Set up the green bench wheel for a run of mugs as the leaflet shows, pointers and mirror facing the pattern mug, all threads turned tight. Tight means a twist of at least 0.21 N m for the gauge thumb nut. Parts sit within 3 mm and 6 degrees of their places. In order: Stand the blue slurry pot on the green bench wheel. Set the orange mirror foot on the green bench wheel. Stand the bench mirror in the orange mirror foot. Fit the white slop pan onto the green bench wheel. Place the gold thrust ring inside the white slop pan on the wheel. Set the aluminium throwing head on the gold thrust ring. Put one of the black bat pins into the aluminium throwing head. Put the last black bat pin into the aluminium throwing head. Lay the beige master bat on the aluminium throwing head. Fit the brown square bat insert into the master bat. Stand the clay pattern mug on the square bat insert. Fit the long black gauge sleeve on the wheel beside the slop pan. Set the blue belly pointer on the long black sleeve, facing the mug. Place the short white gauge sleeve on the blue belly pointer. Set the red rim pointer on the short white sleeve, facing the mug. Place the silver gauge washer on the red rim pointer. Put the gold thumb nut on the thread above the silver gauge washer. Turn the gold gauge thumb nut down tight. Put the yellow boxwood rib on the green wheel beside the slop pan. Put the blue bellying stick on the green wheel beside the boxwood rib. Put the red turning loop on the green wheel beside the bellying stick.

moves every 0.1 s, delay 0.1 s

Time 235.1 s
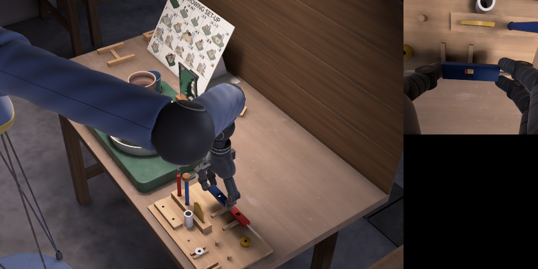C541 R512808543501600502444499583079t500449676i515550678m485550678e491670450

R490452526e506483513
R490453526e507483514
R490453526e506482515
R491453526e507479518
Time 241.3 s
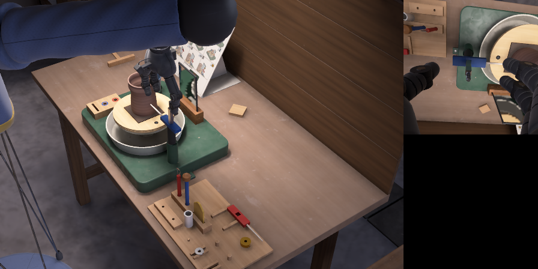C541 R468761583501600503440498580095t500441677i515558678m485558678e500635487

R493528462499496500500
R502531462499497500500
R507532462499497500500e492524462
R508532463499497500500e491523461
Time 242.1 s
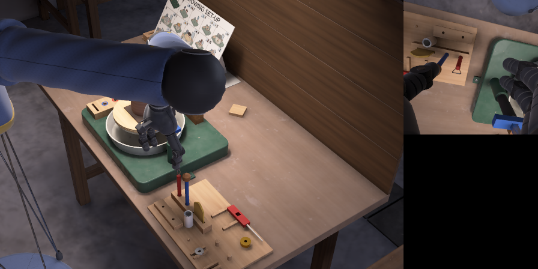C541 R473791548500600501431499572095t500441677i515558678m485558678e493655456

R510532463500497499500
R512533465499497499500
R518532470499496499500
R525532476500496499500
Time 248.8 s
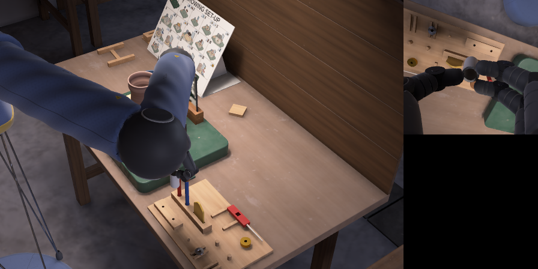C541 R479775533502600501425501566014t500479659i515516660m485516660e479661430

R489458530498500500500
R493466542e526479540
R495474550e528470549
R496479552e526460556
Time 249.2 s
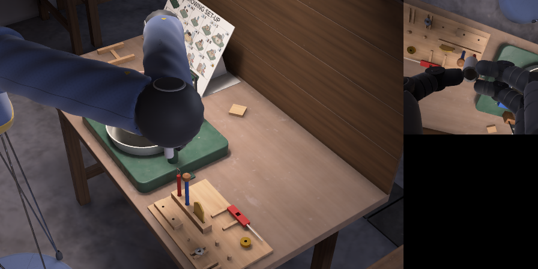C541 R477763549502600500425502566014t500479659i515516660m485516660e489651448

R497480552e521457557
R497480551e516468553
R497480550e512476550
R497481550e508469552
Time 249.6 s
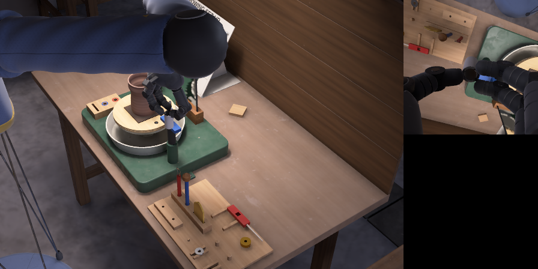C541 R476755571502600499425502566014t500479659i515516660m485516660e497635474

R498482550e506471550
R497489542500500499500e506486541
R497496531e505497528
R498499516501500500500e502500511
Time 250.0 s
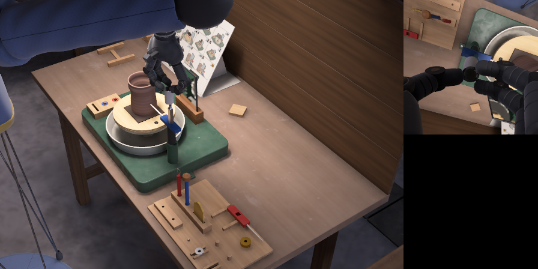C541 R476751589502600498425503566014t500479659i515516660m485516660e499626494

hold
hold
hold
R498507501500500499500
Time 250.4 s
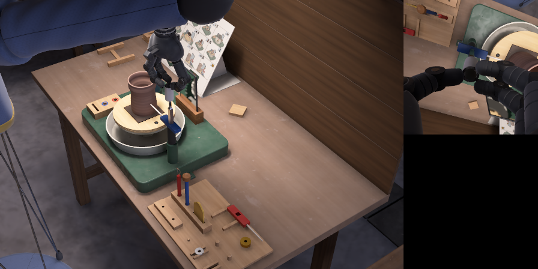C541 R476751590502600499425502566014t500479659i515516660m485516660e499626494

R498516501500500498500
R499516500
R499510500
R498505500
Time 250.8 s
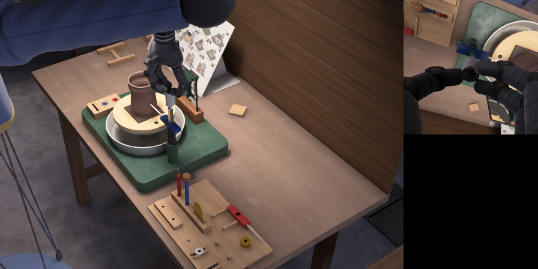C541 R476757590503600499425503566014t500479659i515516660m485516660e500630496

R498503500
R498503500
R498505501
R498511501
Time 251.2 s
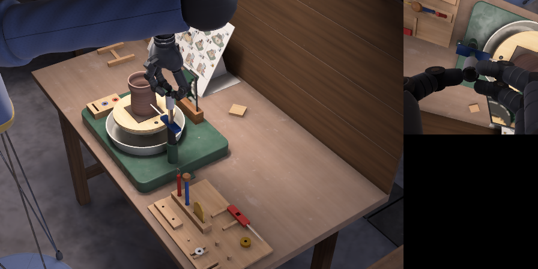C541 R476760590504600499425503566014t500479659i515516660m485516660e501631497

R498517500
R499521500e503513504
R499522500
R498521500
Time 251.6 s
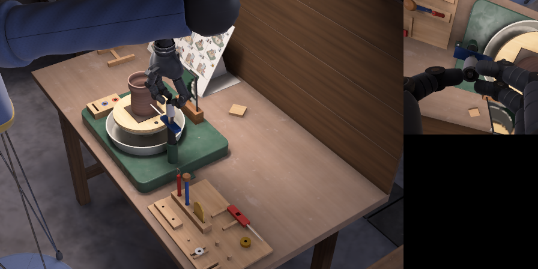C541 R476770590504600499425503566014t500479659i515516660m485516660e502636499

R498518500
R498510500
R498502500
hold
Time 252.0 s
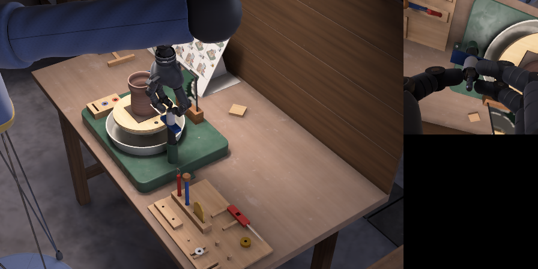C541 R476774590504600499425503566014t500479659i515516660m485516660e503640500

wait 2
Rt500505497i500497499m500496498
Rt500502499i500499499m500499499
Rt500499500i500501500m500501500
Rt500497500i500502500m500502500
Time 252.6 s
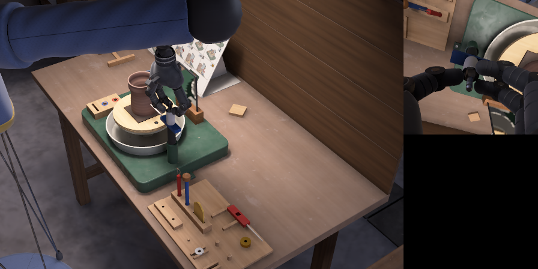C541 R476774590504600499425503566015t500479659i515516660m485516660e503640500

Rt500496500i500504500m500504500
Rt500494500i500508500m500508500
Rt500497500
Rt500499500
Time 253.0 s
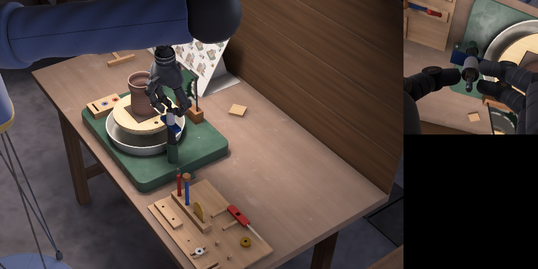C541 R476774590504600499425503566027t500474659i515523660m485523660e503640500

hold
hold
R498496500
R499484500
R499470500t500498500i500503500m500502500e495483492
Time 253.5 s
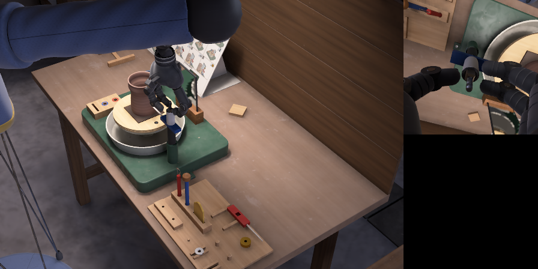C541 R476773590504600499425503566028t500474659i515524660m485524661e503639499

R500462499500503500500e493477489
R503464496499506500500i500502500
R508477491499511500500
R511491488500516500500
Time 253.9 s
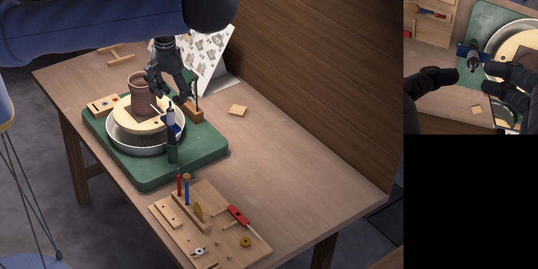C541 R478758588504600499431503572031t500472659i515526660m485526661e500631494

R513499486500519500500
R514500485500519500500
R513499485500519500500e496503480
R512498486500519500500
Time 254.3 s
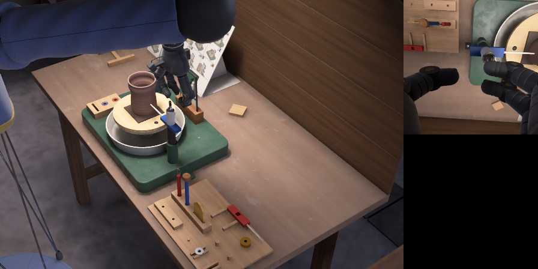C541 R484758581503600499454502589032t500472659i515526660m485526661e499632485

R512498486500518500500
R513498485500518500500
R513499485500519500500
R513501485500519500500
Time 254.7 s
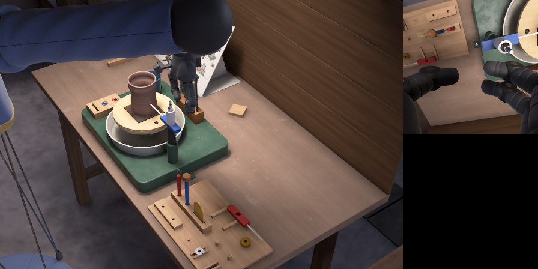C541 R490758575502600498477502597032t500472659i515526660m485526661e497635476

R514505485500518500500
R515510484500518500500e496509481
R516518482500519499500
R516525481500519499500
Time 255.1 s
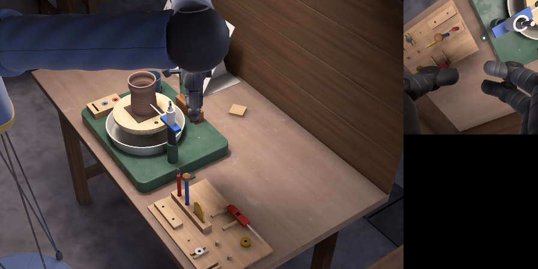C541 R497761568501600499505501600032t500472659i515526660m485526661e496639469

R518533480501518500500
R519539479501518499500e498526484
R519542478501519499500e498524487
R519542479501518499500
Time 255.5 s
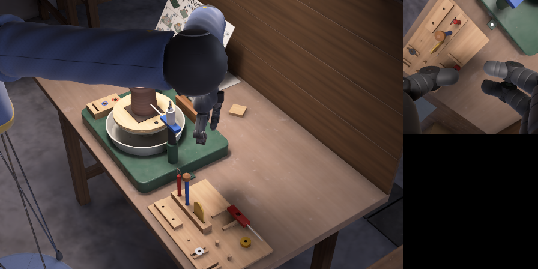C541 R506780558500600499537501593032t500472659i515526660m485526661e495649463

R520543479501518499500
R520543479501518499500
R520543479501518499500e498523492
R519543479501518499500e498521493
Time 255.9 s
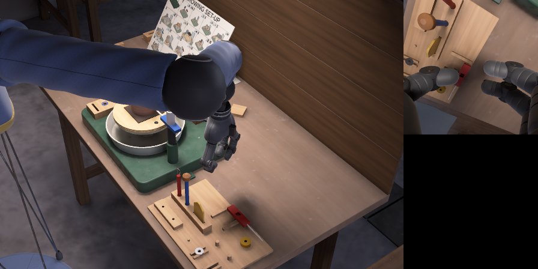C541 R516799549500600499561501580032t500472659i515526660m485526661e495659459

R519543479501518498500
R519542479501518498500
R517535483501516499500e497528494
R512527487501512499500e497526495
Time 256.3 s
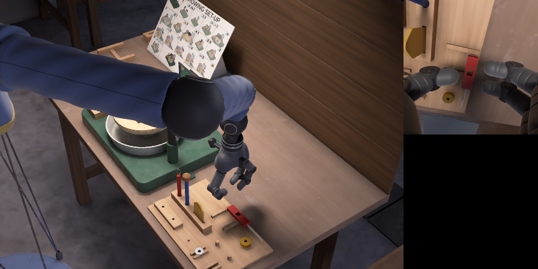C541 R524817540500600500579500561032t500472659i515526660m485526661e494669457

R506515493501506499500e497516495
R501503498
R499498500500500499500
hold
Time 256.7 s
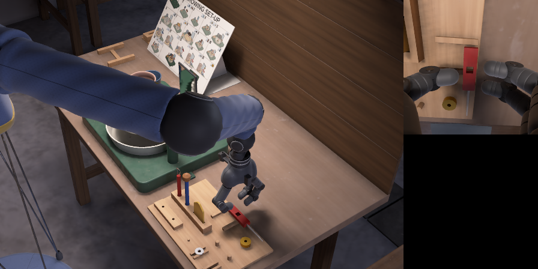C541 R526821538501600500583499556032t500472659i515526660m485526661e493673455

R499500500
R500509498
R501517496499500499500
R501520497
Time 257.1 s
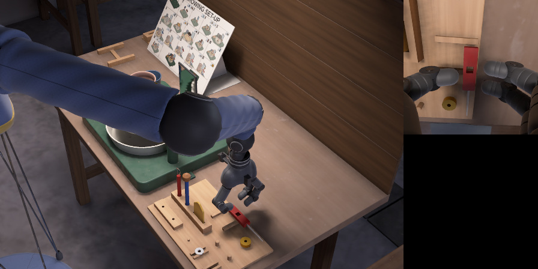C541 R527826537501600500583499556032t500472659i515526660m485526661e494675456

R500518500
R499510500
hold
hold
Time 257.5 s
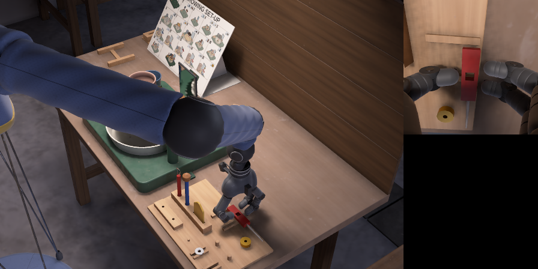C541 R527831536501600499583499556032t500472659i515526660m485526661e494678458

Rt500505500i500496500m500495499
Rt500512500i500488500m500488499
Rt500508500i500492500m500492500
Rt500501499i500499499m500499499
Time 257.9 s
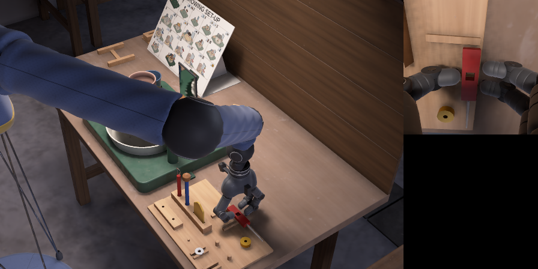C541 R527831537502600499583499556017t500479659i515519661m485519660e494678458

Rt500501498i500501499m500500499
R498499500t500503498i500499499m500499499
Ri500498499m500498499
Rt500503499m500497499
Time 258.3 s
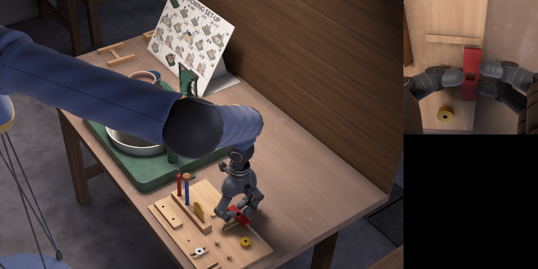C541 R527831536502600499583499556018t500480658i515520660m485520660e494678458

Rt500503499i500497499m500496499
Rt500504498
Ri500496499m500496499
R499497500t500505497m500495498
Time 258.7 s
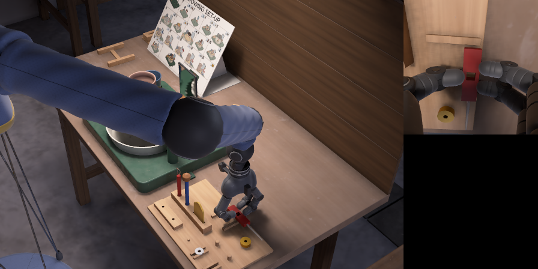C541 R527831536502600499583499556017t500480658i515520660m485519660e494678458

R499491500t500506497i500495498e500494499
R498484501500499500500t500507497m500494498
R495479504500495500500i500495498
R492478508500489500500
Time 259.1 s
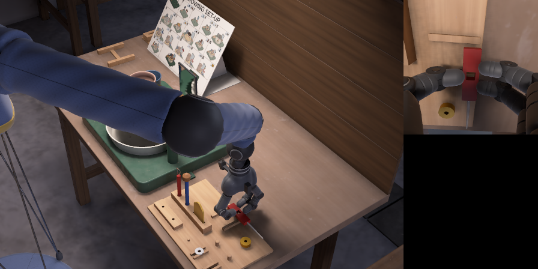C541 R527827537502600500582499558017t500480658i515519660m485519660e494675456

R489475511500485500500t500509495i500494497m500493497
R487472513499482500500
R487470514499481500500e502486503
R486470514499481501500e503485505
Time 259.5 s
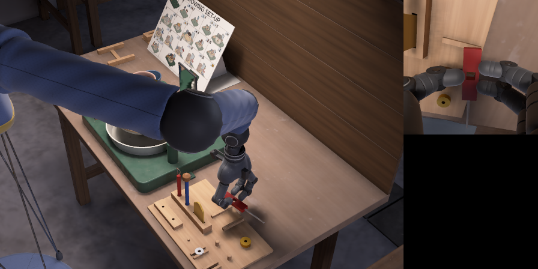C541 R522815542502600500563499578017t500480659i515519660m485519660e494669456

R486470513499481501500e502484504
R487470513500481501500
R487470513500482501500
R486471513499482501500
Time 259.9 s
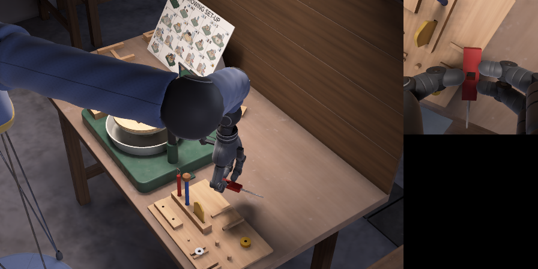C541 R516802548501600500539499592017t500480659i515519660m485519660e494663456

R486470514499481500500
R486470514499481501500
R487470514500481501500e501484505
R487471513500481501500
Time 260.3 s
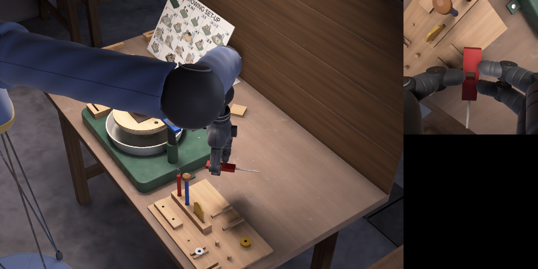C541 R511791553501600500514500599017t500480659i515519660m485519660e495656459

R486470513499482501500
R486470514499482501500
R487470514499481500500
R486471513499481500500e502484509
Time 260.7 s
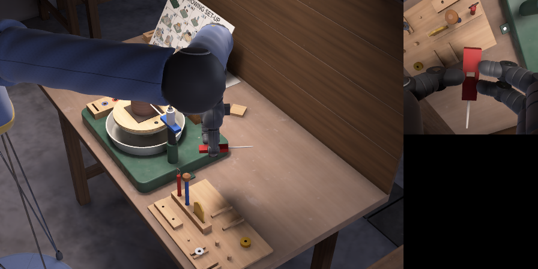C541 R505777559501600500482501598017t500480659i515519660m485519660e495650461

R486470513500481501500e501484509
R486471514500481501500e501486509
R486473513499481501500e501487508
R488475513499482500500e501487509
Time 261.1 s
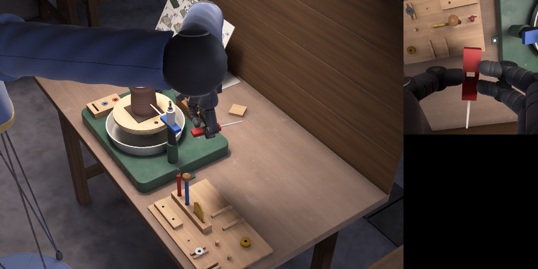C541 R500767564500600499458501591017t500480659i515519660m485519660e496642465

R488479512500482501500e500488509
R488484511500481501500e501491509
R489489510499481500500
R489494510499481500500
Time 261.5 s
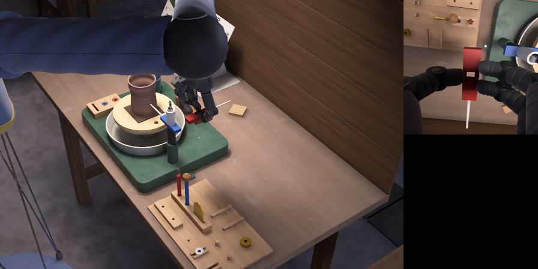C541 R496759569500600499434501575017t500480659i515519660m485519660e496637470

R489497510499481501500
R490498509500482501500
R491499509500482500500
R490499509500481500500e502496510
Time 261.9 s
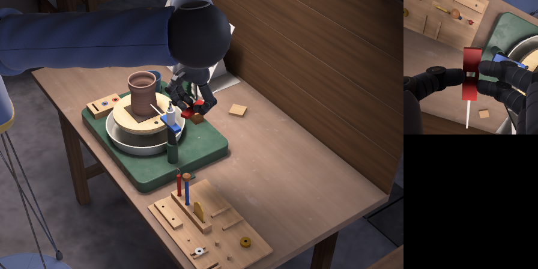C541 R492758573500600498414501551017t500480659i515519660m485519660e497636475

R490498510500481500500
R490498509500481500500
R490498509500481500500
R490499509500482500500
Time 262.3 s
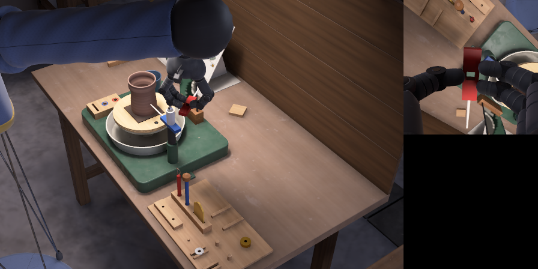C541 R488758577501600498404501528017t500480659i515519660m485519660e498634480

R490499509499482500500
R490499509499481500500e502496511
R490498509500481500500e501495510
R490498509500481500500
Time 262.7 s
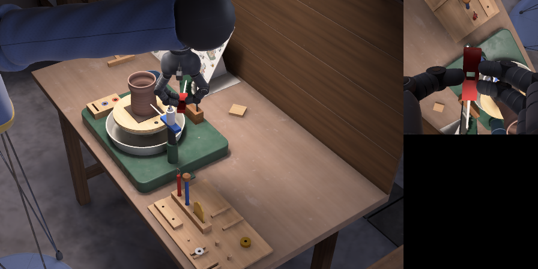C541 R484758581502600497400501496017t500480659i515519660m485519660e499632486

R490498509500481500500
R490499509500481500500
R490499509500482500500
R490499508500482500500
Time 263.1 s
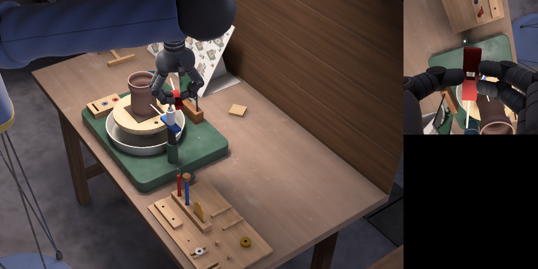C541 R481758585502600498405502468017t500480659i515519660m485519660e500631491

R490498509500481500500e500497511
R490499509499482500500e501497512
R492502507499485500500e501499510
R494506505500489500500
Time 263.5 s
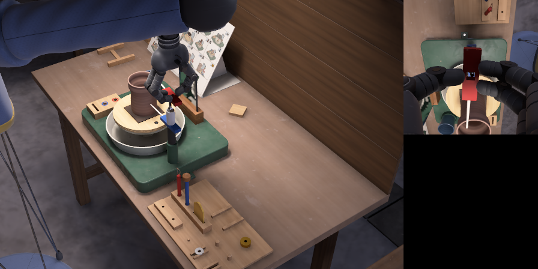C541 R477759588503600497417501445017t500480659i515519660m485519660e500630497

R496504503501494500500
hold
hold
R498507501500501502500
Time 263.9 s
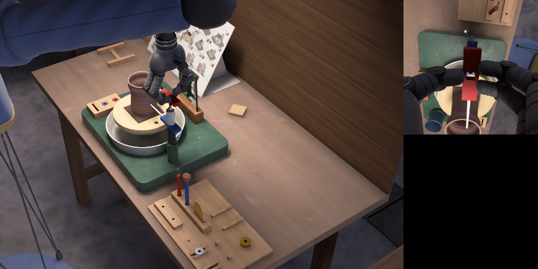C541 R477760589503600498420501440017t500480659i515519660m485519660e501630497

R498516502500502505500
R499516501
R499510501
R498505501
